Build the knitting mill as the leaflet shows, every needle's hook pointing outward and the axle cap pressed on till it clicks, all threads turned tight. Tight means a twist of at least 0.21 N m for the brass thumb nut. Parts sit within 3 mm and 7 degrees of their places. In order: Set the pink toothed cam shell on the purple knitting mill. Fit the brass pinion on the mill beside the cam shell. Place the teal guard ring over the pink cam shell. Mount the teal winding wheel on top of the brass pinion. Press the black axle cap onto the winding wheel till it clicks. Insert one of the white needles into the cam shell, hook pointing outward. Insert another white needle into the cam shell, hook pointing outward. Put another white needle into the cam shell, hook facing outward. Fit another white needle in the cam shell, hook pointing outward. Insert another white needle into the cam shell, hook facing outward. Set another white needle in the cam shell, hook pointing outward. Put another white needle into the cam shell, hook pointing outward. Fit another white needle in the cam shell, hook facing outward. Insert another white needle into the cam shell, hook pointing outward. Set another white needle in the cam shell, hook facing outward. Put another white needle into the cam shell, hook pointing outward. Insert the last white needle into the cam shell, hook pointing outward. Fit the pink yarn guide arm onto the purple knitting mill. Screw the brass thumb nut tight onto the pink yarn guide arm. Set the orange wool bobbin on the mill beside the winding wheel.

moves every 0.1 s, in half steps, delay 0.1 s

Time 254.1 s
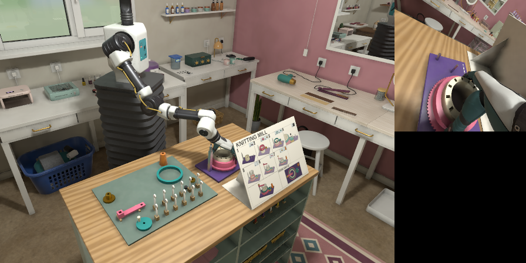C530 R537705532499600503598500522096t516477618i521613620m504613621r488610620l473605602e446649559

hold
R501506497
hold
hold
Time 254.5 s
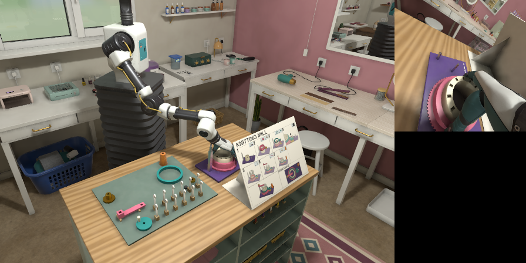C530 R537706532499600503598500522096t516476618i521613620m504613621r488610620l473605602e446648559

hold
Rt499507503i499491503m501496501r500498501l500501500
Rt501500500i500500501m500500501r500500501
Rt500498499i500502499m500502499r500502499l500502499
Rt500496497i500503497m500504497r500503497l500504497
Rt501493494i500509492m500506493r500516489l499514488
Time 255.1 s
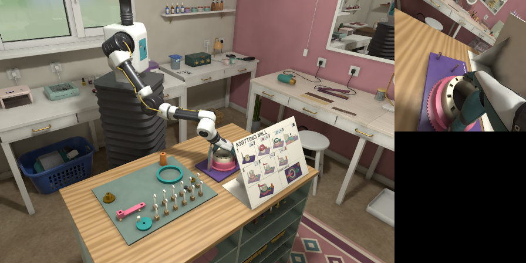C530 R537706532499600503598500522096t516475617i521616619m504615622r488612620l472606601e447648559

Rt498491490i500513489m500511491r500516488l498516486
Rt496494492i500509493m500510493
Rt496498494i500503497m500506496
Rt497501498
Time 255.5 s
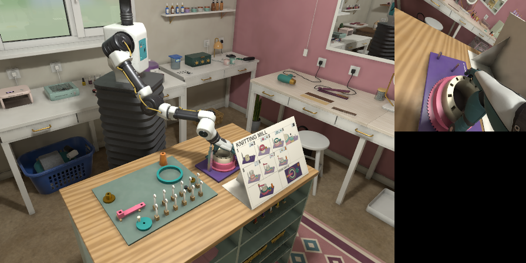C530 R536706532499600503598500522096t515463606i521627609m504627612r488628607l471621588e446649559

Rt498502499
R505496496t500502500
R505482496t501502501
R506468498t502502501
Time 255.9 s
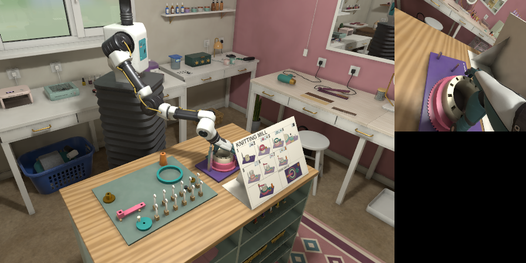C530 R536705532499600503598500522096t512466606i521627609m504627611r488628607l470622587e446649559

R503458497
R501458497t502500501
R501464497t502499501
R501476496
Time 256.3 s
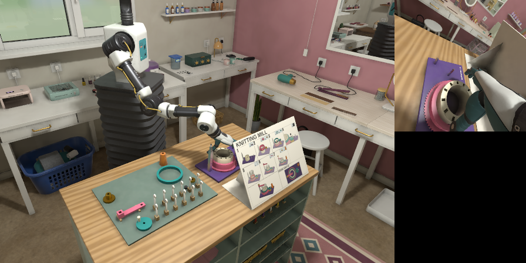C530 R537697532499600503598500522096t514468608i521627609m504627611r488628607l470622587e445649559

hold
R503500497
hold
hold
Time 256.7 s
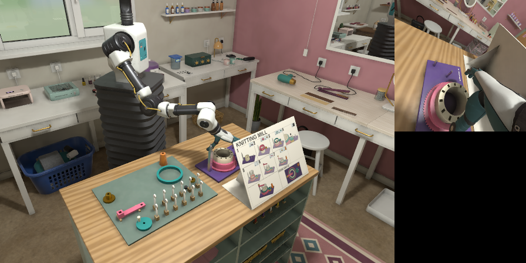C530 R537694532499600503598500522096t515467609i521627609m504627611r488628607l470622587e445649558

R501478497t500506506i500489509m500488509r500488509l501489511
R501452497t500512509
R500426494i500488509m500488509r500488509l501488510
R494412487t500507504i500487508m500488507r500488507l501489508
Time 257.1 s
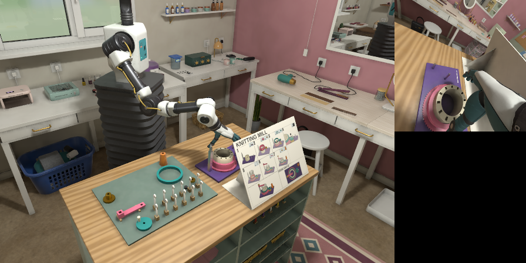C530 R536684532499600503598500522096t515476617i521616618m504616620r488616616l472609599e445648557

R475416468500498500500t500504502i500487507m500487505r500488506l501487508
R453434446500494500500t500503502i500485505m500487503r500488503l500490505
R435456431501492502500t500506503i500487502m500489501r500489501l500495503
R427476425503492501500t500508504i500488500m500487500r500487500l500494503
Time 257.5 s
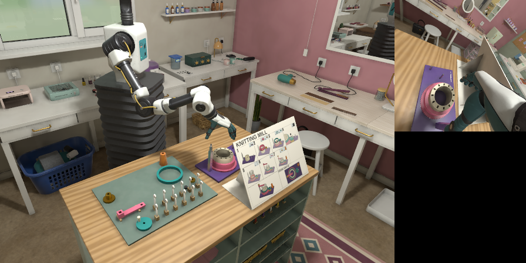C530 R529669524500600502597500525096t515481620i521600626m504601625r488603621l472596606e442647550

R420492425503492501500t500512504i500490500m500488500r500487500l500487503
R422500429500492500500t500512503i500489500m500488500r500487500l500489502
R418506430500492500500t500509501i500488500m500488500r500487500l500493501
R417512433500492500500t500513500i500490500m500490500r500494500l500496500
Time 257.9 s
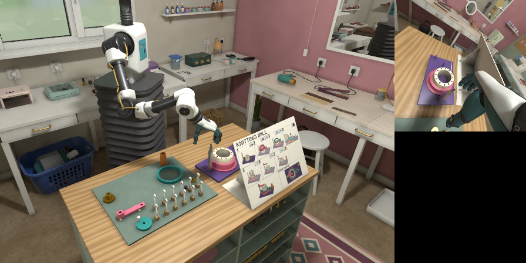C530 R511667509499600502595500530075t515495624i521585626m504586625r488586621l472584609e425644533

R415516435500492500500t500512500i500495500m500495500r500495500l500496500
R413518436500492500500t500512500i500497500m500497500r500497500
R415520440502492499500t500512500
R413522442503492501500t500504500i500496500m500497500
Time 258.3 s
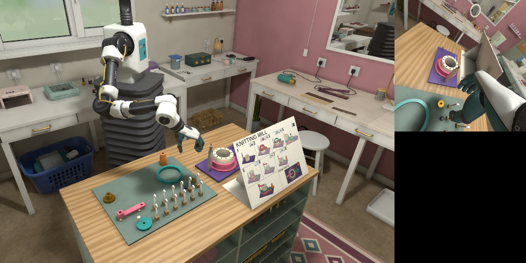C530 R492670496500600501593500536053t515509624i521578626m504578625r488579621l472580609e403634519

R412524445500492500500t500503500i499500500m500499500
R412528445500492500500t500505500i500498500m500499500
R411530447500494500500t500503500i500502500m500501500
R414530451500494500500
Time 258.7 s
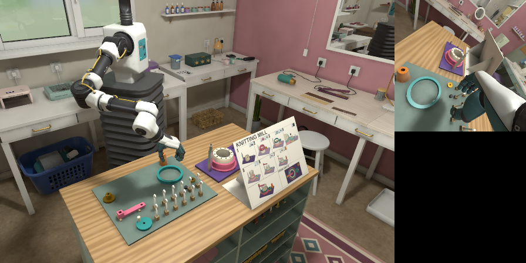C530 R469676484500600501591499542044t515516624i521576626m504576625r488578621l472580609e384608508

R415530454500492500500
R423530458500494500500
R426530461501494502500
R429532465501494502500
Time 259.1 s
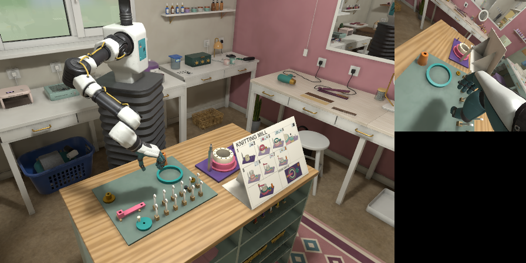C530 R452681477500600500589500546046t515516624i521577626m504577625r488578621l472580609e384591505

R425536464500494500500
R418540462500492500500
R412542464500492500500
R411544466500492500500
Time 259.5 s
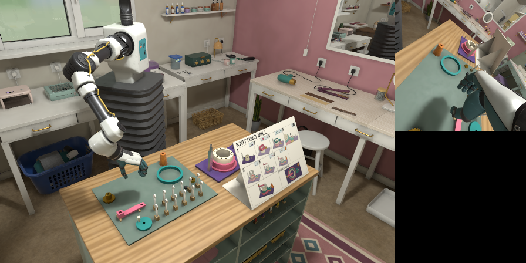C530 R433687471500600500586500550046t515516624i521577626m504577625r488578621l472580609e388586504

R414544470501492502500
R427542476503494501500
R438540478501496502500
R449538481500496500500
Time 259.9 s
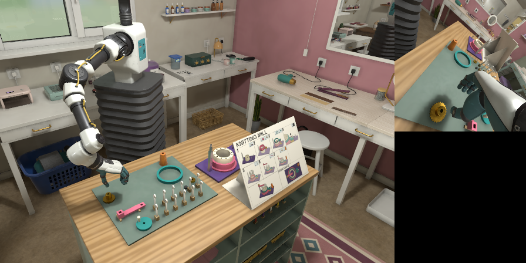C530 R415695467500600500584499555046t515516624i521577626m504577625r488578621l472580609e379598507

R463534485
R482532489501498502500
R497526491
R503518491
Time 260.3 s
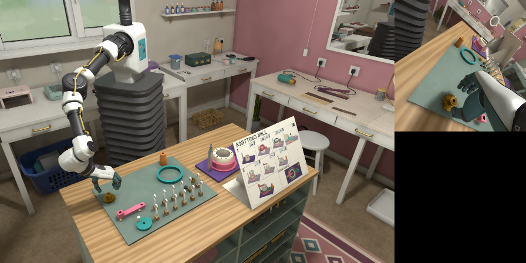C530 R408701466500600500583500556046t515516624i521577626m504577625r488578621l472580609e377608510

hold
R501504491
hold
hold
